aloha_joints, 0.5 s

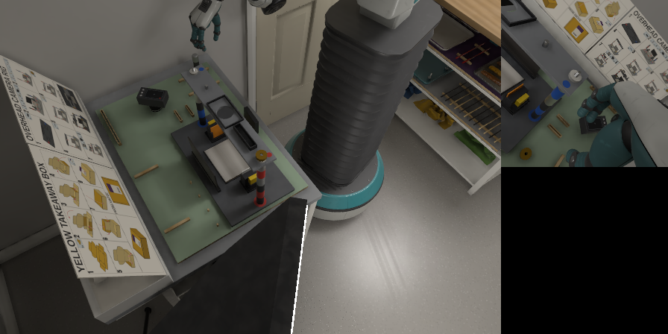R joints 23 35 120 33 -101 18, 476 -348 1118, 0 0 -100, 100 -2 0, 45, tips 15 17 124, 23 77 126, 7 77 125, -10 41 66, -22 39 60. Torso joints 447. Base. Camera 1111 427 1948, -38 -36 -85, -68 74 -1
[0.396, 0.604, 2.103, 0.579, -1.762, 0.308, 0.46, 0.015, 0.017, 0.124, 0.023, 0.077, 0.126, 0.007, 0.077, 0.125, -0.010, 0.041, 0.066, -0.022, 0.039, 0.060, 0.447, 0.000, 0.000, 0.000]

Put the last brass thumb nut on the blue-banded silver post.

[0.176, 0.506, 1.983, 0.435, -1.473, 0.214, 0.46, 0.015, 0.017, 0.124, 0.023, 0.077, 0.126, 0.007, 0.077, 0.125, -0.010, 0.041, 0.065, -0.021, 0.039, 0.060, 0.447, 0.000, 0.000, -0.001]
